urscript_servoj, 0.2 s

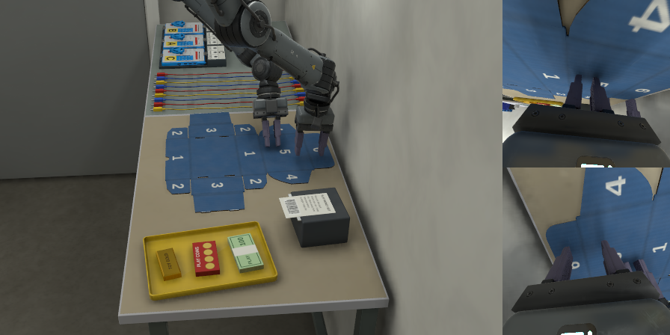R joints 23 -2 -40 37 -31 -56 -24, 401 -53 31, -9 1 -100, -100 4 9, 55. L joints 2 -1 -9 48 -46 -35 -51, 311 16 21, -2 -60 -80, 100 -4 1, 19. Torso joints 700. Base. Camera 27 -1421 913, 13 82 -56, 99 -15 0
servoj([0.4025, -0.0329, -0.6995, 0.6484, -0.5419, -0.9833, -0.4154]) # right
rq_move(106) # right
servoj([0.0378, -0.0137, -0.1656, 0.8460, -0.7972, -0.6117, -0.8877]) # left
rq_move(203) # left
set_torso([0.700])
set_base([0.000, 0.000, 0.0000])

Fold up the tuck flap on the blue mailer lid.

servoj([0.3969, -0.0296, -0.6994, 0.6585, -0.5453, -0.9876, -0.4112]) # right
servoj([-0.0509, -0.0229, -0.1598, 0.9239, -0.7768, -0.6331, -0.9053]) # left
rq_move(201) # left
set_base([0.000, 0.000, 0.0001])
